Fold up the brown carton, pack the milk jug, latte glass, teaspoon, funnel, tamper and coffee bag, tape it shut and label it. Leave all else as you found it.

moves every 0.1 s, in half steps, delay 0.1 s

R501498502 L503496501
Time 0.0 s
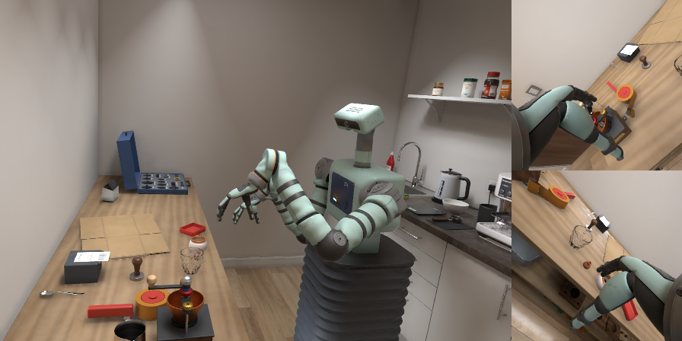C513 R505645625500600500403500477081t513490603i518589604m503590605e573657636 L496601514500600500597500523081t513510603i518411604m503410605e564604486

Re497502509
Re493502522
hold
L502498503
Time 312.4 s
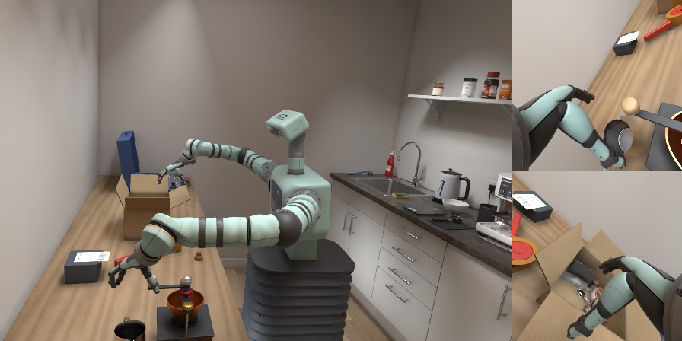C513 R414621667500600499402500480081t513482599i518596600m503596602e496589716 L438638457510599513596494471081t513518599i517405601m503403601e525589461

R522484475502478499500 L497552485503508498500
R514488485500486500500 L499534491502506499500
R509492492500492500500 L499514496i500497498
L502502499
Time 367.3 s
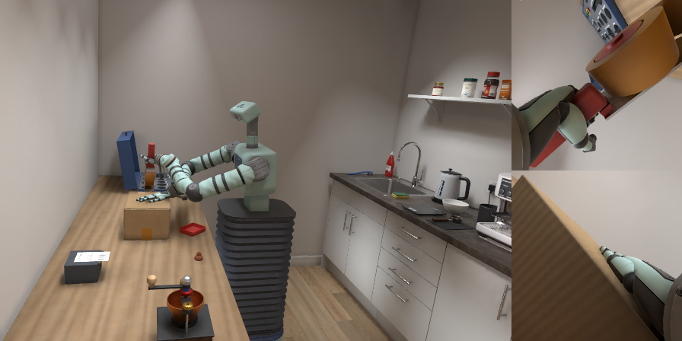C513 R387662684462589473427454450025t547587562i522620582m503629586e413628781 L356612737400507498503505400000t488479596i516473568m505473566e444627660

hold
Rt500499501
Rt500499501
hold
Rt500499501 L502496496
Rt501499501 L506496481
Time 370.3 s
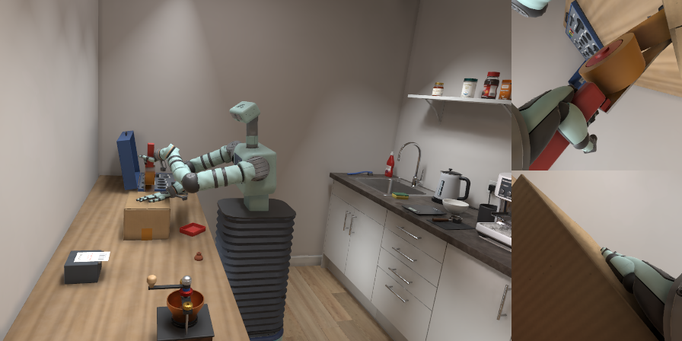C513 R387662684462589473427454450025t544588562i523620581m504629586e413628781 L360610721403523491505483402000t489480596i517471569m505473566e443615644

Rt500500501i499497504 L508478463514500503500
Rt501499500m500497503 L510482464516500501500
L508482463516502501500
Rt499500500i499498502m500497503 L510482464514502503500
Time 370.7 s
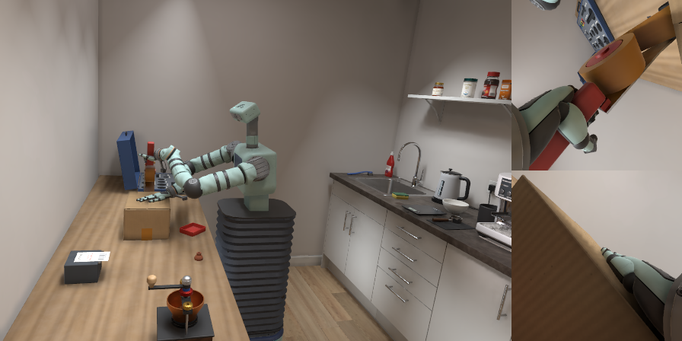C513 R387662684462588473427453450024t543588562i522620582m504629586e413628781 L362606714402521494506497400000t489480596i517471569m505473566e446619638

Rt501499501i499498502m499498502 L509480467512502504500
Rt500500501 L508480470509502503500
Rt502499501m499498501 L508482473506502501500
Rt501499500i499497503 L508484473503502501500
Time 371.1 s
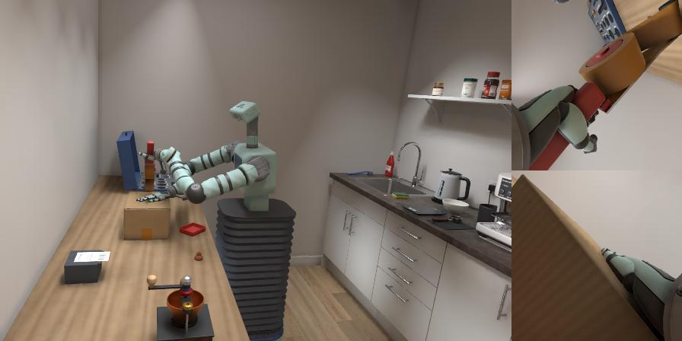C513 R387662684462588473427453450024t542588562i522620582m504629586e413628781 L364602708402518496505509401000t489480596i517471569m505473566e450622633

Rt501500500m500498501 L508486473501502502500
Rt502499500m500498501 L508492473500502500500
Rt501500500i499498502m500498500 L505498482
L501500494497502499500
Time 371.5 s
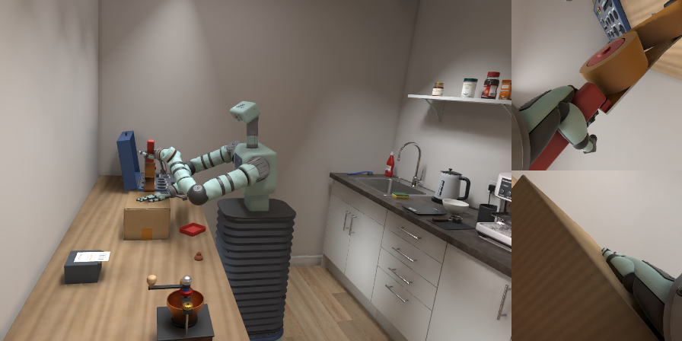C513 R387662684462588473427453450024t542588562i522620582m503629586e413628781 L365599703401517497505512401000t488480596i516471569m505473566e452621629

Rt502499500m500498499
Rt500500501m500497501
Rm500498501 L501500497
Rt501499501i500497503 L502500492500498500500
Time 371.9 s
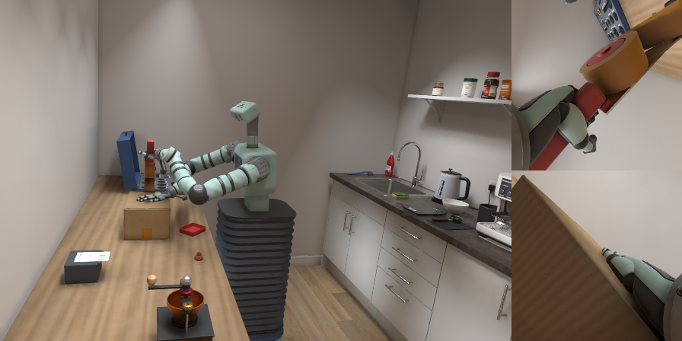C513 R387662684462589473427454450023t542588562i522621581m503628584e413627781 L365600703402517498504512401000t488480596i516471569m505473566e452620629

Rt499499501m500498502 L503502486500494500500
L503502483500492500500
Ri500497504m500498503 L504500481500492500500
R499512503t501500501i500497504 L506500477
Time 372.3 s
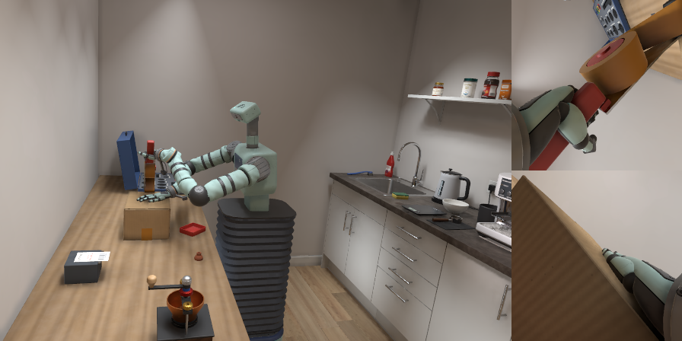C513 R387662684462589473427454450023t541588562i522620581m503628584e413627781 L366600700402518495508513401000t488480596i516471569m505473566e453622628

Rt503499501m500498503 L507500468
Rt501500500m500498503 L508500463
Ri501497503m501498504 L509500460
L509500457
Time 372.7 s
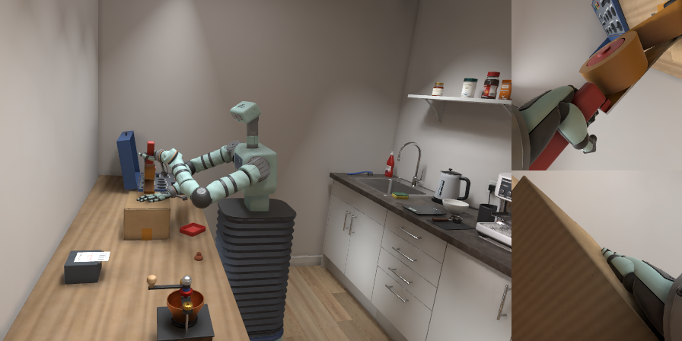C513 R388662684462589473427454450024t542588562i522621581m503628585e413628781 L367600694402517493509513401000t488480596i516471569m505473566e456622624

Rt500499501m501496505 L509500457
Rm501497504 L508500458
L507500461
L506502477
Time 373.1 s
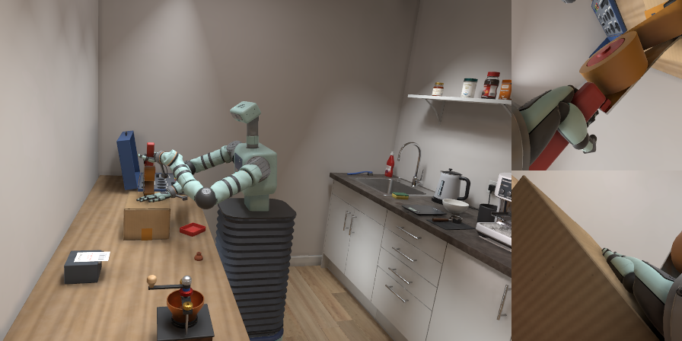C513 R387662684462589473427454450024t541588562i522620581m504629586e413628781 L370600683402517493509513401000t488480596i516471569m505473566e463619615

hold
Rm500497503 L499500498
L500500500
R502508503
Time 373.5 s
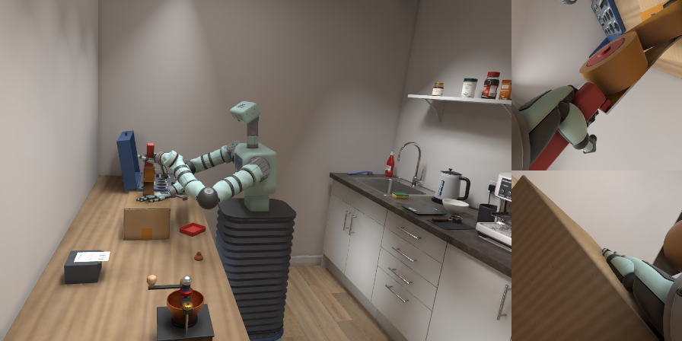C513 R387662684462589473427454450024t541588562i523620581m504629586e413628781 L370600681402517493509513401000t488480596i516471569m505473566e463619614

R523488509503502498500t501499500
R547468516503504498500t501500500
R572468524503508498500t502500500e513520501
R589484527503510498500t504500500i500502498m500502498e523538494
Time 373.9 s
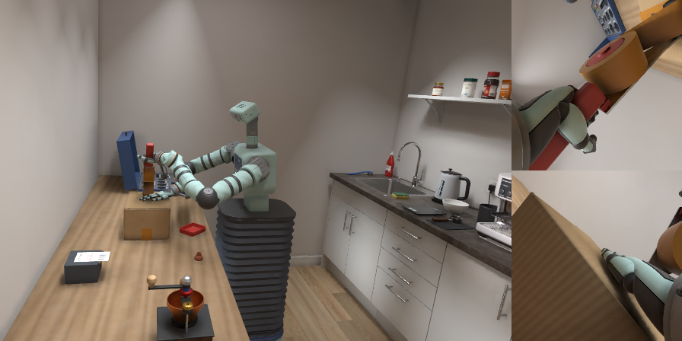C513 R393659685463589475425455451022t542588563i523618584m504627588e414629782 L370600681402518493509514401000t488480596i516471569m505473566e463619614

R586496526503510498500e530550491
R572508524503508498500e532550493
R542524515t501500500e522532500
R513532505502502499500e509514503
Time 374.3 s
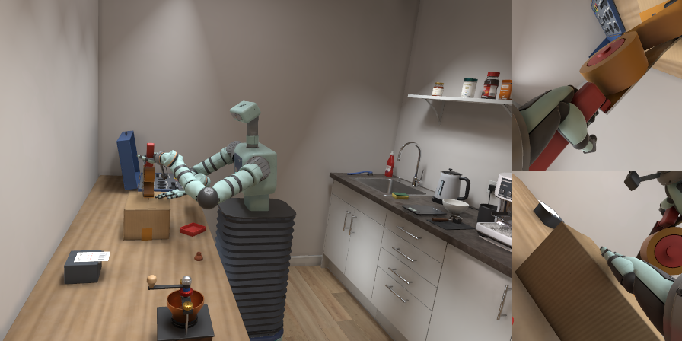C513 R411659691463590479421457455024t546588563i523620582m504628586e421640781 L370600681402517493509513401000t488480596i516472569m505473566e464619614

R501520502t501500500
R499508503t499500500
hold
Rt498501500
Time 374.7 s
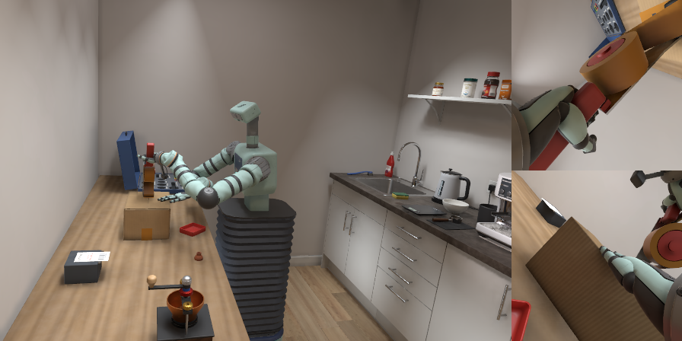C513 R412663691462590479421456456027t547587562i523622579m504631583e422641781 L370600681402517493509513401000t488480596i516472569m505473566e464619614

Ri499497503m499497504 L500502500
Rm499496504 L503502493500498500500
Rt500499500i499496504 L506500484499498503500
Rt501499500i499497504m499496504 L509500474
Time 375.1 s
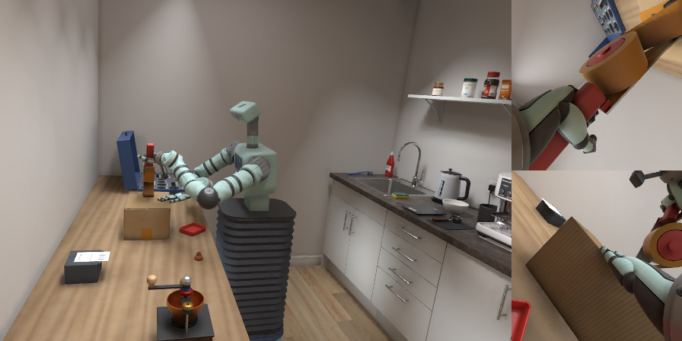C513 R412663691462590479422456456026t546588562i523622579m504631583e422641781 L371600680402517492510514401000t488480596i516471569m505473566e464619613

L511500466498498501500
L512500458
Ri499496505m500496505 L513500452
Ri499495506 L512500450
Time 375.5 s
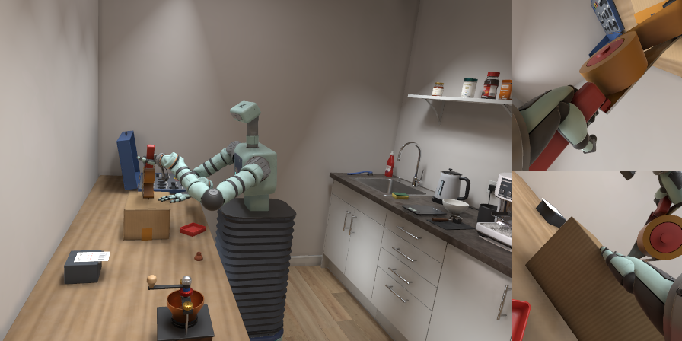C513 R412663691462590479422456456027t547587562i523622579m504631583e422641781 L373600671402516491511515402000t488480596i516472569m505473566e472616606

L512500450
Rm500495506 L512500450
Rm500494507 L513500452
L513500452
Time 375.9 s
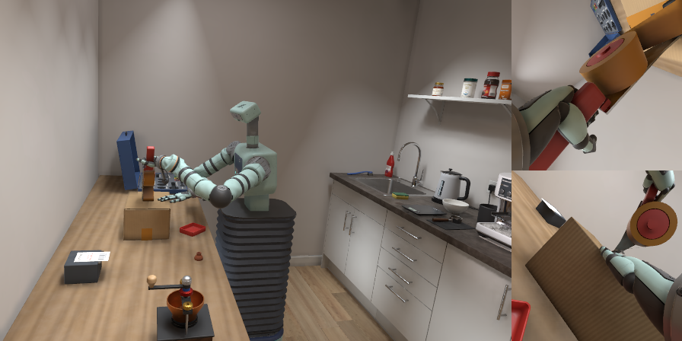C513 R412662691462590479422456456027t547587562i522622580m504630584e422641781 L376600662402516492511515402000t488480596i516472569m505473566e478611601

L512500453
Ri500495505m500494507 L507500471
hold
R499506503i500495506
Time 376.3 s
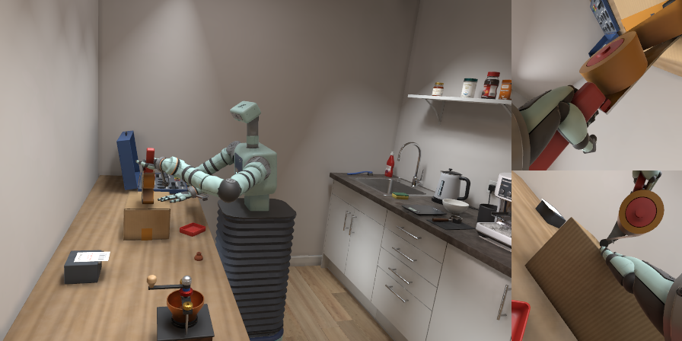C513 R412662691461590479422456456026t547587562i522621580m504630585e422641781 L378600652402516492511515402000t488480596i516472569m505473566e485603596

Ri500494506m500493507
L499500506494500499500
Ri499495506 L495498518482502495500
Ri499494506 L492498530470504492500
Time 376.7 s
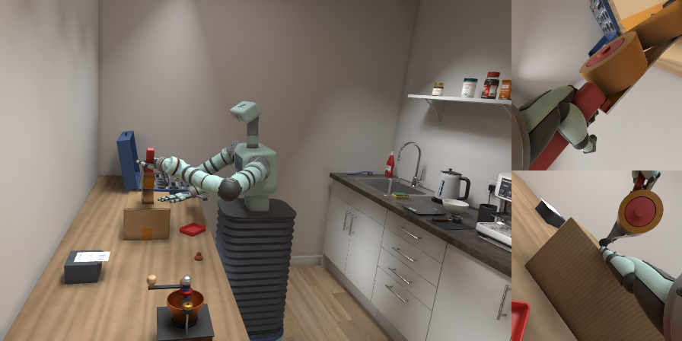C513 R412662691461590479422456456026t547587562i523621581m504630585e422641781 L378600653402517491511512401000t488480596i516472569m505473566e484601597

L489500541463502489500
Ri500495505 L490502548460502488500
Ri500494506m500493507 L486504561460502491500
L484508572464504493500
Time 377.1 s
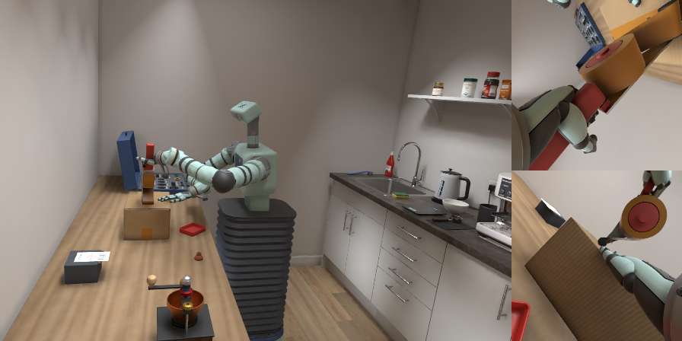C513 R412662691461590479422456456026t547587562i523621581m504630585e422641781 L376599662403523488509487401000t489480596i516472569m505473566e474593601

L483510570477506499500
L485508563493510507500
Ri499493507m499492508 L490500556512512514500
L494500548525512515500
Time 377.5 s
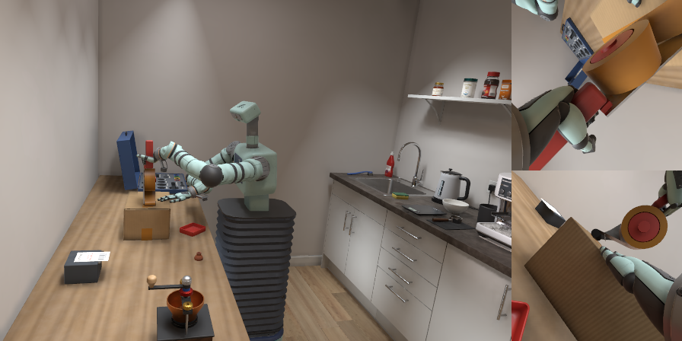C513 R412662691461590478422455456026t547587562i523621581m504629585e422641781 L371601676403521490504476403000t487479595i516472568m505473566e464596608

Ri499493507 L496502539532508515500
Ri499493507m500492508 L495504535536504514500
L494508531537502511500
Ri500493508 L495508528538500510500
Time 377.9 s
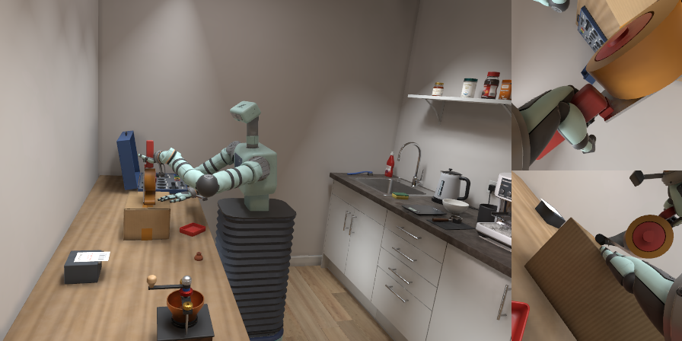C513 R412662691461590479422455456025t547587562i522620581m503629585e422641781 L370601684401513498501495400000t487480595i516473567m505472567e462607611

L496512527542500512500
L494518523543500514500
Ri500494507m500492509 L492520513534500511500
Ri499494506 Lt501498500
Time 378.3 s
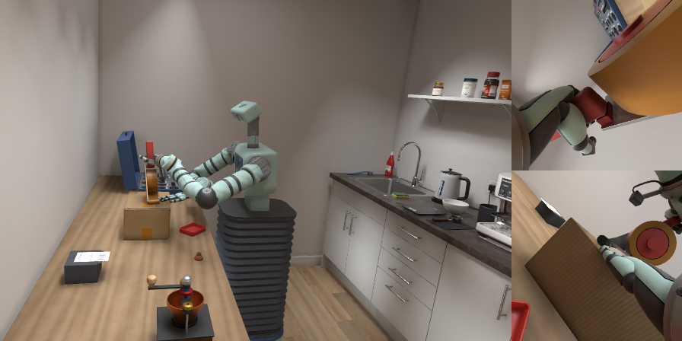C513 R412662691461590478422456456026t547587562i523621581m504629585e422641781 L369603690400507501500520402000t487480595i516474568m504472568e462626619

Ri499494507
Ri499494506m499493507 Lt501500500
Ri499494506
Rm500493507 L502496499506506508500
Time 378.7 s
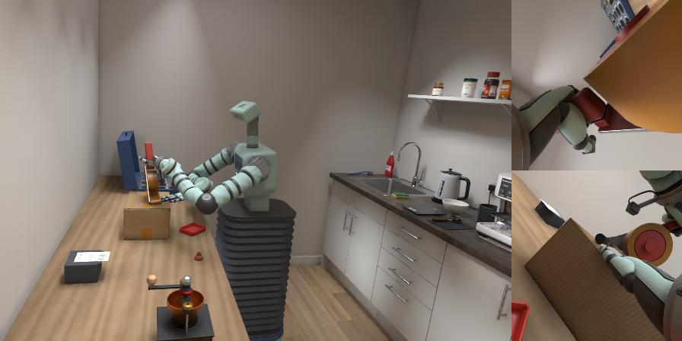C513 R412662691461589478422455456025t547587562i522620582m503629586e422641781 L369603690400506501500523403000t488481595i516474568m505472568e462627620

Ri500494505 L504494495507512514500
L506494491507514514500
Ri499495505 L505494489507516514500
Ri499495504 L504496488507514514500
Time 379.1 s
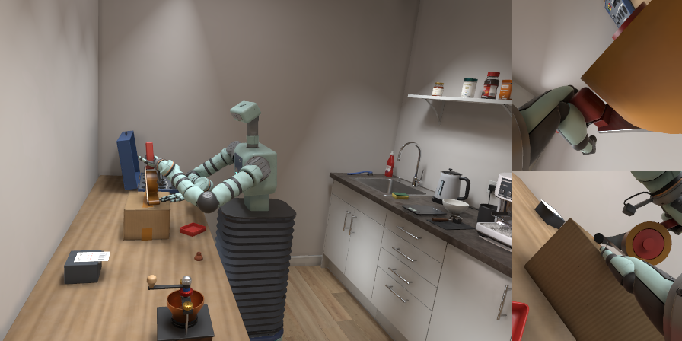C513 R412662691461589478422455456025t547587562i522620583m504628587e422641781 L370602689400499510490524403000t488481595i516474567m505472568e464621614

Ri499495504m500494506 L505498482506512513500
Ri500495503 L505500479
Ri500496502 L505500475
Ri500496502 L506502474
